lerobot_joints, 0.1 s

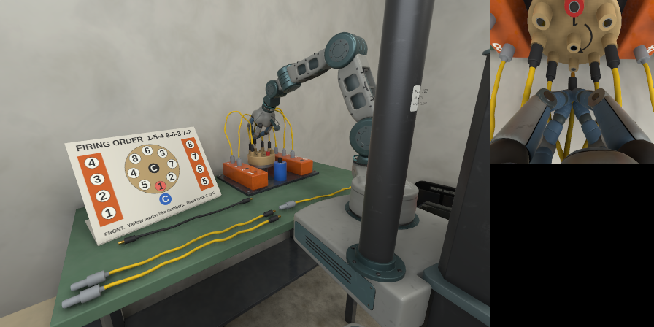R joints 42 -63 16 98 8 27 -42, 704 46 195, 62 11 -77, 39 81 43, 2, tips 0 -8 160, 11 0 161, 0 13 159, -14 0 159. Torso joints 578. Base. Camera -284 476 355, 90 -33 -27, -36 -93 -5
{"j1.pos": 42.0, "j2.pos": -63.4, "j3.pos": 15.9, "j4.pos": 98.4, "j5.pos": 8.0, "j6.pos": 26.8, "j7.pos": -42.0, "grip.pos": 1, "thumb_x.pos": 0.0, "thumb_y.pos": -8.1, "thumb_z.pos": 159.6, "index_x.pos": 10.6, "index_y.pos": 0.0, "index_z.pos": 161.1, "middle_x.pos": 0.0, "middle_y.pos": 13.1, "middle_z.pos": 159.1, "ring_x.pos": -13.6, "ring_y.pos": 0.0, "ring_z.pos": 158.8, "t1.pos": 577.9, "forward.pos": 0.0, "left.pos": 0.0, "turn_left.pos": 0.0}

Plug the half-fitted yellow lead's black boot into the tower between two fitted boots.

{"j1.pos": 42.5, "j2.pos": -63.5, "j3.pos": 16.0, "j4.pos": 99.0, "j5.pos": 7.1, "j6.pos": 25.6, "j7.pos": -41.7, "grip.pos": 0, "thumb_x.pos": 0.0, "thumb_y.pos": 1.3, "thumb_z.pos": 155.1, "index_x.pos": -5.2, "index_y.pos": 0.0, "index_z.pos": 152.8, "middle_x.pos": 0.0, "middle_y.pos": 1.6, "middle_z.pos": 153.7, "ring_x.pos": -2.1, "ring_y.pos": 0.0, "ring_z.pos": 153.4, "t1.pos": 577.8, "forward.pos": 0.0, "left.pos": 0.0, "turn_left.pos": 0.0}
